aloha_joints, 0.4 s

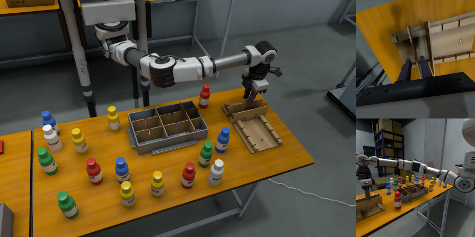R joints -13 102 -87 74 -79 96 -1, 621 469 96, 0 0 -100, 100 -1 0, 23. Torso joints 594. Base. Camera 1255 -124 824, -62 28 -73, 34 94 6
[-0.224, 1.782, -1.511, 1.296, -1.379, 1.681, -0.023, 0.21, 0.594, 0.000, 0.000, 0.000]

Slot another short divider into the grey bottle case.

[-0.217, 1.740, -1.543, 1.324, -1.409, 1.635, -0.012, 0.21, 0.595, 0.000, 0.000, 0.000]
